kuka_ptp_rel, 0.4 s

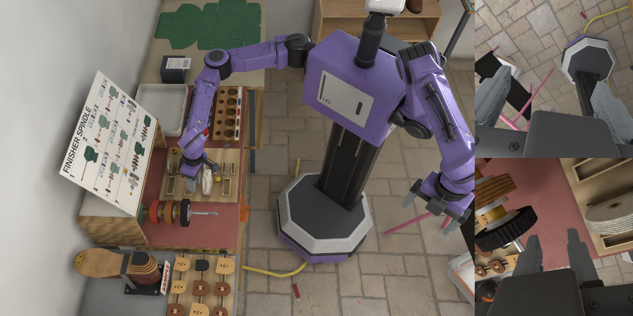R joints 85 44 90 79 56 91 -105, 627 -246 157, 19 5 -98, -89 -41 -19, 31. L joints 162 -16 -48 88 61 -112 -8, 423 413 492, 0 0 -100, 0 -100 0, 94. Torso joints 793. Camera 1018 396 1347, -40 -42 -82, -69 73 -4

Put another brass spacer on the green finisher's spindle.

R: PTP_REL {A1 -2.57, A2 11.58, A3 -1.82, A4 5.20, A5 1.39, A6 -1.28, A7 4.67}
L: PTP_REL {A1 0.04, A2 0.00, A3 -0.03, A4 0.06, A5 -0.02, A6 0.03, A7 -0.07}
